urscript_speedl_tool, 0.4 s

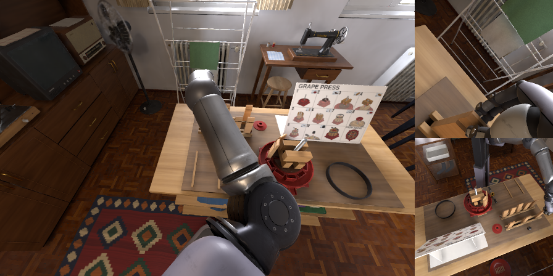R -13 534 647, -1 99 -15, 8 15 98, 5, tips 13 30 104, 20 47 105, 6 48 105, -8 30 53. Base. Head -46 53. Camera 683, 0 80 60, 100 0 0

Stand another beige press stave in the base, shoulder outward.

speedl(in_tool([-0.077, -0.057, -0.124, -0.03, 0.12, 0.60]), a=5)
rq_move(255)
set_thumb([0.000, 0.000, 0.000])
set_index([0.000, 0.000, 0.000])
set_middle([0.000, 0.000, 0.000])
set_ring([0.000, 0.000, 0.000])
set_base([0.000, 0.000, 0.000])
set_head([0.00, 0.00])
